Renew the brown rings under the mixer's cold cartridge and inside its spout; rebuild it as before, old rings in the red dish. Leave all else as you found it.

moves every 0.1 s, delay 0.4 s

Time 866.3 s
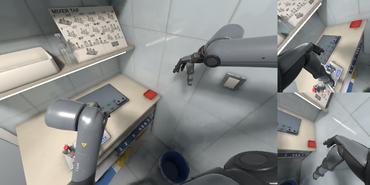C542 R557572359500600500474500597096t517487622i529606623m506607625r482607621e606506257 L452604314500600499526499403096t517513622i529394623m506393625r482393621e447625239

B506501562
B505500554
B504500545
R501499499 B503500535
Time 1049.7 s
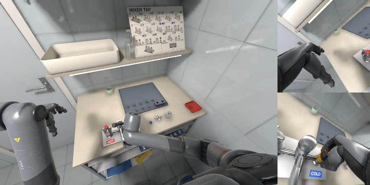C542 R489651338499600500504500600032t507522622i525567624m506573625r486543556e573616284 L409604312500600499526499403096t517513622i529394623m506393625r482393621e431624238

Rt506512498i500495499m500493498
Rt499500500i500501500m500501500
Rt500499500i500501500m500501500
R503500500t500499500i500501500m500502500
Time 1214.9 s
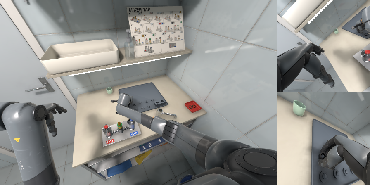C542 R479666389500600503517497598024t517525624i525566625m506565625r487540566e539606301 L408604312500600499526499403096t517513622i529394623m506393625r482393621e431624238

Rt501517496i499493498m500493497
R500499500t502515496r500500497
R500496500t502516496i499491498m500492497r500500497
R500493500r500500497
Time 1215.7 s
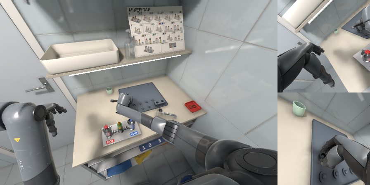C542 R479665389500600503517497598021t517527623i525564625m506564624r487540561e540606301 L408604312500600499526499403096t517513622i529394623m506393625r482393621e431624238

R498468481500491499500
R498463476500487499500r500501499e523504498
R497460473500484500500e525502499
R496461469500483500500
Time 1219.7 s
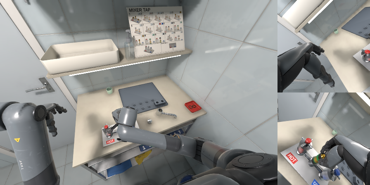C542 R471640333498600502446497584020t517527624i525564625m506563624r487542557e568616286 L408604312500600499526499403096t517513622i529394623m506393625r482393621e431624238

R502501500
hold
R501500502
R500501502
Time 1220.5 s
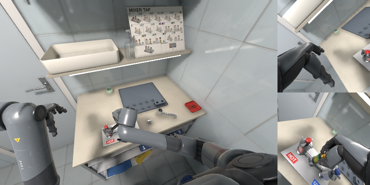C542 R471641333498600502445497584020t517527624i525564625m506563624r487542557e569616286 L408604312500600499526499403096t517513622i529394623m506393625r482393621e431624238

hold
R500502500
R500504500
R500505500
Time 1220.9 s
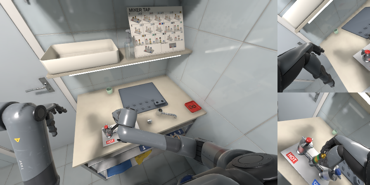C542 R471641333498600502446497584020t517527624i525564625m506563624r487542557e569616285 L408604312500600499526499403096t517513622i529394623m506393625r482393621e431624238

R500504500
hold
hold
Rt501508498i500496499m500497499
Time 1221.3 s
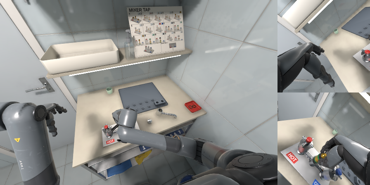C542 R471643333498600502445497584020t517527624i525564625m506563624r487542557e569617285 L408604312500600499526499403096t517513622i529394623m506393625r482393621e431624238

Rt501500500i500499500m500499500
Rt500499500i500501500m500501500
Rt500499500i500502500m500502500
Rt500499500i500503500m500503500
Rt500498500i500503500m500503500
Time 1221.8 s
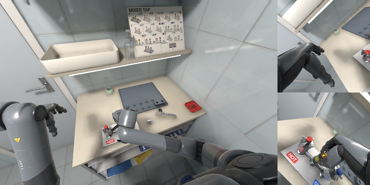C542 R471643333498600502445497584022t517526624i525564625m506564625r487542557e569617285 L408604312500600499526499403096t517513622i529394623m506393625r482393621e431624238

Rt500492500i501509500m500509500r500499504
Rm500509500r500498506
Rt500496500r500498506
Rr500499505
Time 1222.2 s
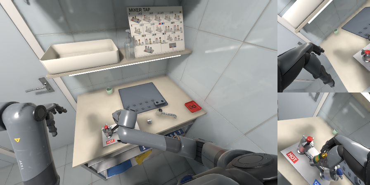C542 R471643333498600502445497584027t517524624i525567625m506567625r487542557e569617285 L408604312500600499526499403096t517513622i529394623m506393625r482393621e431624238

Rr500500504
hold
R500495500
R500486500
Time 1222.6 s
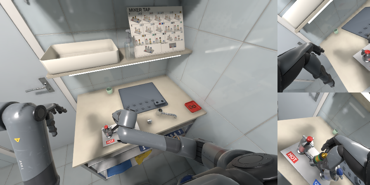C542 R471643333498600502446497584041t517518624i526575625m506576625r487540564e569617285 L408604312500600499526499403096t517513622i529394623m506393625r482393621e431624238

R501479500
R502477500
R510481505500499500500
R523487512501497501500e522492504
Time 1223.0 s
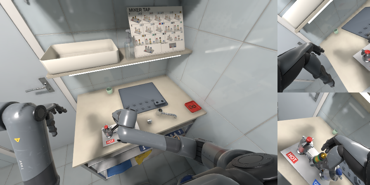C542 R471640333498600502446497584041t517518624i526575625m506576625r487540566e568616286 L408604312500600499526499403096t517513622i529394623m506393625r482393621e431624238

R536492518501493502500e537488498
R545496522501489502500e547484492
R549499524502486503500
R550500525503485504500
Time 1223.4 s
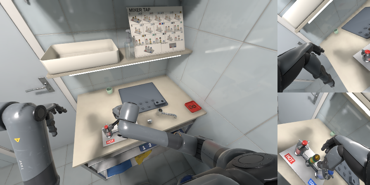C542 R476632335498600503444496583041t517518624i526575625m506576625r487540566e573614288 L408604312500600499526499403096t517513622i529394623m506393625r482393621e431624238

R549500525503485504500
R549500524502485503500
R548504524502485503500
R547511524502485503500
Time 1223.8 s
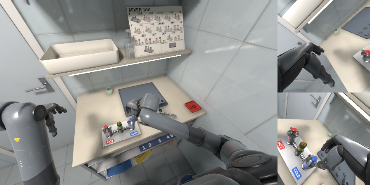C542 R496631345492600505429491570041t517518624i526575625m506576625r487540566e593605283 L408604312500600499526499403096t517513622i529394623m506393625r482393621e430624238

R546518524502485504500
R545522523502485504500
R541525521502486503500
R536524519503488503500
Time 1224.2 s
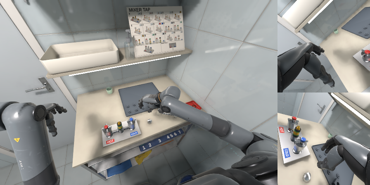C542 R518633356487599506415485551041t517518624i526575625m506576625r487540566e608591279 L408604312500600499526499403096t517513622i529394623m506393625r482393621e430624238

R529523515502491502500
R523521511501495501500
R514514507
R506506503500499500500
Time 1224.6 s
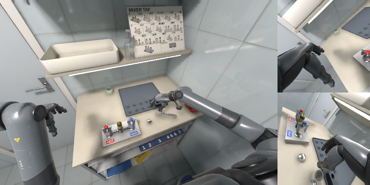C542 R536643365480598506408479533041t517518624i526575625m506576625r487540566e610588280 L408604312500600499526499403096t517513622i529394623m506393625r482393621e430624238

hold
hold
hold
R501505498501498499500t500495500i501505500m500505500
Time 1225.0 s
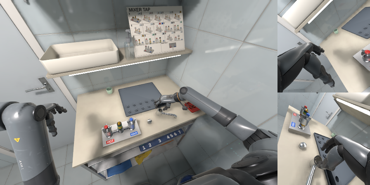C542 R543650369478597506407477528041t517518624i526575625m506576625r487540566e607591281 L408604312500600499526499403096t517513622i529394623m506393625r482393621e430624238

R501511497502496499500
R501513498
R500511500501499500500i500502500
R500509500
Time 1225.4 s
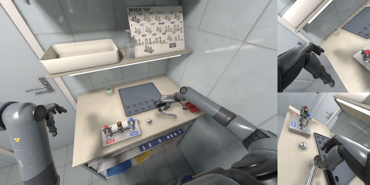C542 R543650369479597506406478527043t517517624i526577625m506577625r487540566e607591281 L408604312500600499526499403096t517513622i529394623m506393625r482393621e430624238

R500507500
R500505500
R499504500
hold
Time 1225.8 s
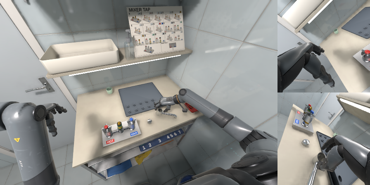C542 R543656368479597507405478524051t517513624i527581625m506581625r487540566e606593281 L408604312500600499526499403096t517513622i529394623m506393625r482393621e430624238

hold
hold
Rt500505500i500495500m500495500
hold
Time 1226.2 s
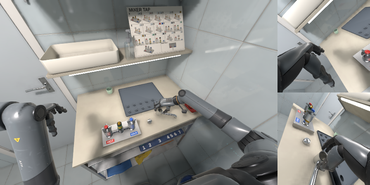C542 R543657368479597507406478524051t517513624i527581625m506581625r487540566e605594281 L408604312500600499526499403096t517513622i529394623m506393625r482393621e430624238

Rt500505500i500495500m500495500
Rt500504500i499494500m500495500
Rt500504500i499494500m500495500
Rt500504500i499493500m500495500
Rt500504500i499493500m500495500
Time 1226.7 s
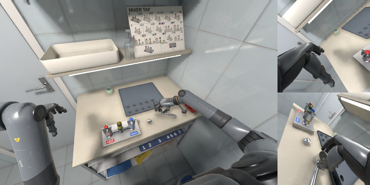C542 R543657368479597507405478524042t517517624i526576625m506576625r487540566e605594281 L408604312500600499526499403096t517513622i529394623m506393625r482393621e430624238

Rt500500499i500498500m500495500
Rt500508498i500494498m500496498
Rt502526493i499487496m500490496r500500498
Rt504541485i498480493m500483492r500500497
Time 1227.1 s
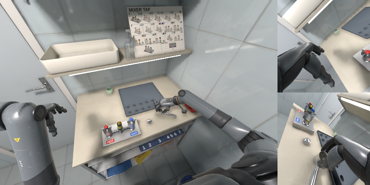C542 R543657368479597507406478524033t517520624i525569626m506570625r487540566e605594281 L408604312500600499526499403096t517513622i529394623m506393625r482393621e430624238

Rt505544482i498478492m500481492
R500498500t506544481i498477491m500480491r500500497
R500495500m500479491r500500497
R500492500i498477492
R500490500r500500497
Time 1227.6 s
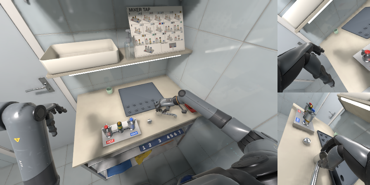C542 R543657368479597507406478524029t516523623i525568625m506568624r487540564e605594281 L408604312500600499526499403096t517513622i529394623m506393625r482393621e430624238

R498486499
R495481497
R490476494499501499500r500501498
R482471490499502498500
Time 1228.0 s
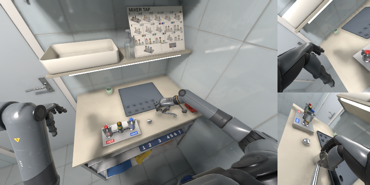C542 R543655368479597507406478524028t516523623i525567624m506568624r487540561e606593281 L408604312500600499526499403096t517513622i529394623m506393625r482393621e430624238

R476467487498505497500
R471464484498507496500r500501499
R469462483498508496500
R468461484497508496500
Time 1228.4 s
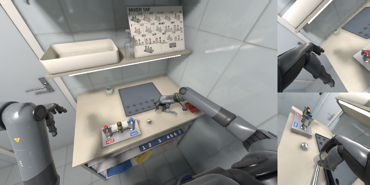C542 R540647366479598507406478525028t516523623i525567625m506568624r487541558e609589280 L408604312500600499526499403096t517513622i529394623m506393625r482393621e430624238

R466466483497509496500
R462472481497509496500
R458481478497508496500
R455489477498508497500
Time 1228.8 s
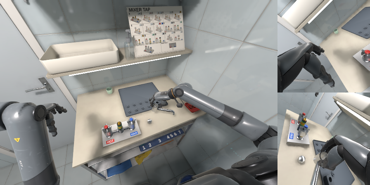C542 R527631360485599506408484535028t516523623i525567625m506568624r487542557e612582282 L408604312500600499526499403096t517513622i529394623m506393625r482393621e430624238

R454494477498509497500
R454497477498509496500
R454499478498508496500
R454500478497508496500
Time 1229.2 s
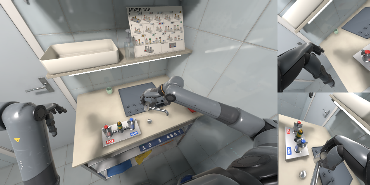C542 R510620352492600504412491547028t516523623i525567625m506568624r487542557e606585289 L408604312500600499526499403096t517513622i529394623m506393625r482393621e430624238

R457501478497508497500
R461503480499506497500
R467505483499504498500
R475507487499502499500
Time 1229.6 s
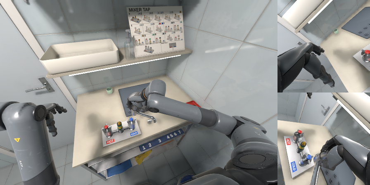C542 R490620342498600501419497558028t516523623i525567625m506568624r487542557e591594299 L408604312500600499526499403096t517513622i529394623m506393625r482393621e430624238

R484507491
R494503496500500500500t508544481r500501500
R499500499
hold
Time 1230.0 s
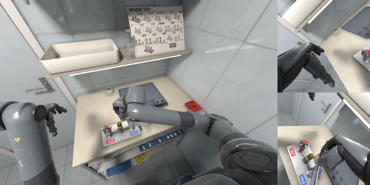C542 R474621334501600499424502565028t516523623i525567625m506568624r487542557e576599304 L408604312500600499526499403096t517513622i529394623m506393625r482393621e431624238

hold
hold
hold
hold
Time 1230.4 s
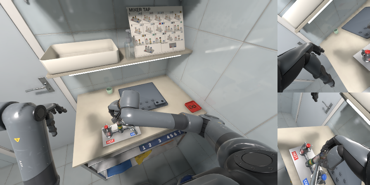C542 R471623332501600499424502565028t517523623i525567625m506568624r486543557e574600304 L408604312500600499526499403096t517513622i529394623m506393625r482393621e430624238

R501499500
hold
R500499500
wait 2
R499504501
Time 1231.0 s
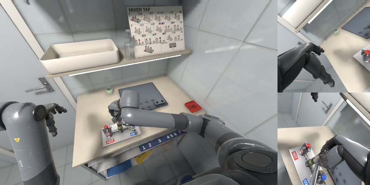C542 R471623332501600499424502565028t517523623i525567625m506568624r486543557e575600304 L408604312500600499526499403096t517513622i529394623m506393625r482393621e430624238

R498509501
R499511500
R500510500499500500500
R501507500497500505500
R502504500496501509500
R501501500499501502500
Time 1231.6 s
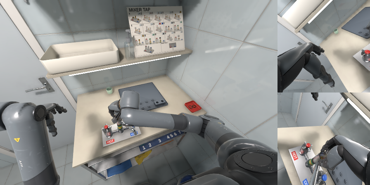C542 R470626333501600499424502565028t517523624i525567625m506568624r486543557e575600303 L408604312500600499526499403096t517513622i529394623m506393625r482393621e430624238

R499500499504500492500
R497501498509500491500
R498501498511500494500
R500501499502500499500
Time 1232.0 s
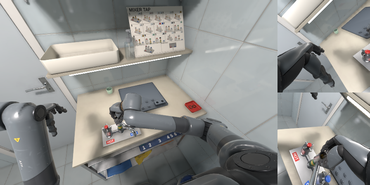C542 R471629333494600495425498566028t517523624i525567625m506568624r486543557e577602300 L408604312500600499526499403096t517513622i529394623m506393625r482393621e430624238

R502502501491500501500
R501502503487500498500
R499502503489500495500
R499502500497500499500
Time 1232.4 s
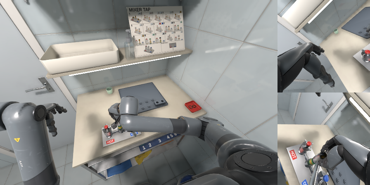C542 R470629332504600507425498566028t517523624i525567625m506568624r486543557e575602302 L409604312500600499526499403096t517513622i529394623m506393625r482393621e431624238

R500501498506500504500
R502499497507500504500
R502499499
R500500500
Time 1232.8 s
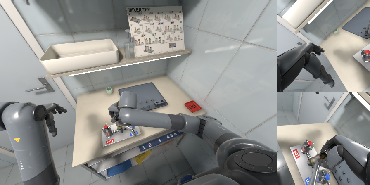C542 R470630333506599492425510565028t518523624i525567625m506568624r486543557e572601303 L408604312500600499526499403096t517513622i529394623m506393625r482393621e430624238

hold
hold
hold
hold
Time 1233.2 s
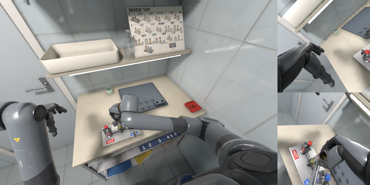C542 R470630333501600499425502566028t518523624i525567625m506568624r486543557e574602302 L408603312500600500526500403096t517513622i529394623m506393625r482393621e430624239

hold
Rt505544481m500480492
hold
hold
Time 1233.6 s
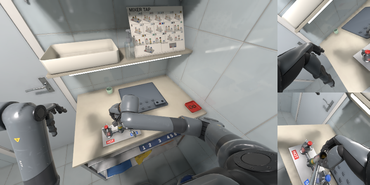C542 R470630333502600499425502566028t518523624i525567625m506568624r486543557e575602301 L408604312500600499526499403096t517513622i529394623m506393625r482393621e431624238

hold
hold
hold
R500501500499500501500
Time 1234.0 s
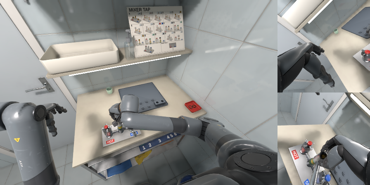C542 R470630333502600499425502566028t516523623i525567625m506568624r486543557e575602301 L408604312500600499526499403096t517513622i529394623m506393625r482393621e431624238

R501501501497500505500
R502502501496500508500
R501501500499500501500
R499501499504500493500
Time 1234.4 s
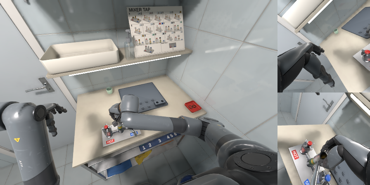C542 R470630333501600498425502566028t516523623i525567625m506568624r486543557e575602301 L408604312500600499526499403096t517513622i529394623m506393625r482393621e431624238

R497501498509500492500
R498501498510500495500
R500500499502500499500
R501500502492500501500
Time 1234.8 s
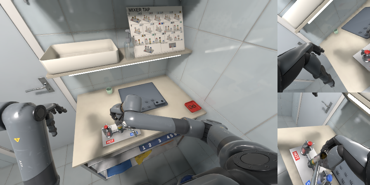C542 R470631333499600498425501566028t516523623i525567625m506568625r486543557e575603300 L408604312500600499526499403096t517513622i529394623m506393625r482393621e430624238

R500501504488500498500
R499501503490500495500
R500501500498500499500t508544480m500479490
R501500498506500505500
